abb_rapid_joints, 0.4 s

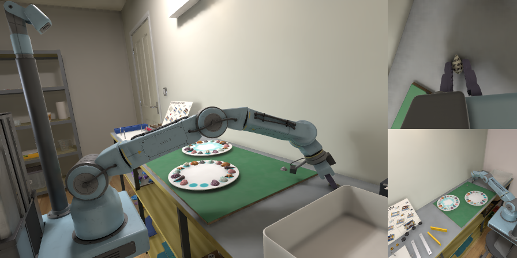R joints 18 67 -9 44 -22 51 20, 781 -322 856, 32 -37 -87, -75 -66 1, 18. Torso joints 466. Camera 58 -699 1221, 46 86 -20, 87 -49 -9
MoveAbsJ [18.0,67.1,-8.5,43.7,-22.2,51.2,20.3], vmax, fine, tool0;
g_MoveTo 18.2;
Set_torso [466.4];

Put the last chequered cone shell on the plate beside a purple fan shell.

MoveAbsJ [17.3,64.2,-9.4,46.2,-22.3,52.1,21.1], vmax, fine, tool0;
g_MoveTo 9.8;
